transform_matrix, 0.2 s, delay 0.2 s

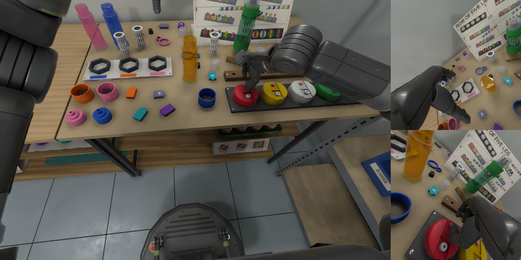R 551 -229 852, 7 0 -100, 100 0 7, 11, tips 18 28 106, 18 64 108, 6 43 68, -10 41 60, -22 41 54. L 604 26 1077, 0 0 -100, -100 0 0, 96, tips 15 12 123, 21 -106 124, 4 -106 125, -13 -107 122, -28 -104 102. Base. Camera 159 -10 1233, 50 -7 -86, -10 -99 2
right matrix: 0.003 0.998 0.065 0.551 1.000 -0.003 -0.001 -0.229 -0.001 0.065 -0.998 0.852; gripper: 0.011; thumb: 0.018 0.028 0.106; index: 0.018 0.064 0.108; middle: 0.006 0.043 0.068; ring: -0.010 0.041 0.060; little: -0.022 0.041 0.054
left matrix: 0.000 -1.000 -0.002 0.604 -1.000 0.000 0.002 0.026 -0.002 0.002 -1.000 1.077; gripper: 0.096; thumb: 0.015 0.012 0.123; index: 0.021 -0.106 0.124; middle: 0.004 -0.106 0.125; ring: -0.013 -0.107 0.122; little: -0.028 -0.104 0.102
base: 0.000 0.000 0.000

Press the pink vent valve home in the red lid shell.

right matrix: 0.002 0.998 0.065 0.556 1.000 -0.002 -0.001 -0.229 -0.001 0.065 -0.998 0.837; gripper: 0.010; thumb: 0.018 0.029 0.106; index: 0.018 0.063 0.108; middle: 0.006 0.043 0.073; ring: -0.010 0.041 0.062; little: -0.022 0.040 0.058
